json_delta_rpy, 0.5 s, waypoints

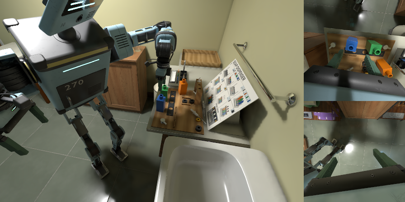R 363 -274 296, 10 12 -99, 75 -66 -1, 110. L 374 328 190, 0 -1 -100, -43 90 -1, 65. Base. Camera 823 -210 657, -54 54 -64, 72 70 -1

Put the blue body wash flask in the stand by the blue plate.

{"right": {"position": {"x": 0.0, "y": 0.3, "z": -0.2}}, "left": {"position": {"x": 6.0, "y": -11.2, "z": -20.9}, "rotation": {"roll": -0.5, "pitch": -0.2, "yaw": 0.5}}}
